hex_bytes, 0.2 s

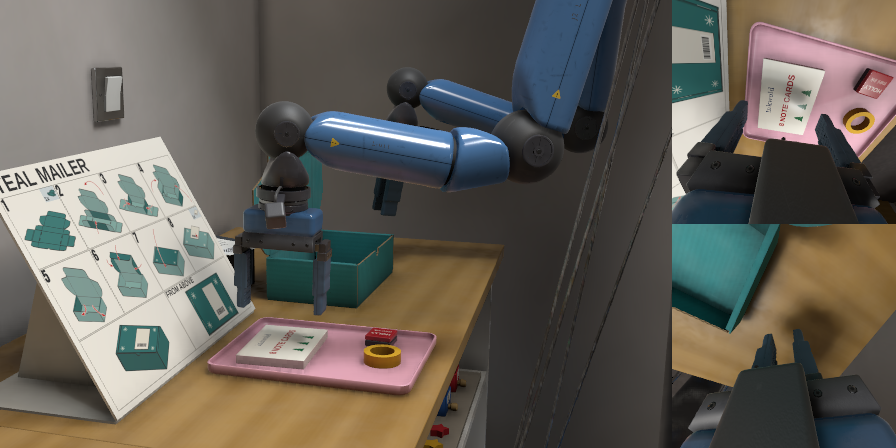R 92 294 1587, -17 98 5, -39 -12 91, 26. L -71 329 1096, -3 100 0, 97 3 -24, 94. Camera 401, 0 20 98, 100 0 0

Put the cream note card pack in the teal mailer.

800800800800800800B9F7EC8409397C880D800004
